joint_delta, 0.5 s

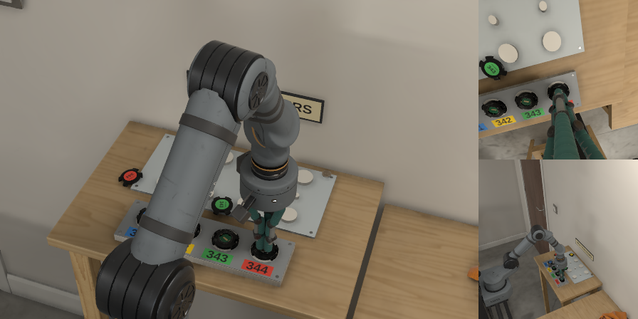R joints -23 32 43 107 -9 35 -46, 565 5 35, 0 0 -100, 47 -88 0, 2. Torso joints 856. Base. Camera -304 -238 1104, 69 23 -69, 33 -94 1

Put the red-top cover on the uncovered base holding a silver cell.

R484497488494494515542540 B500500500
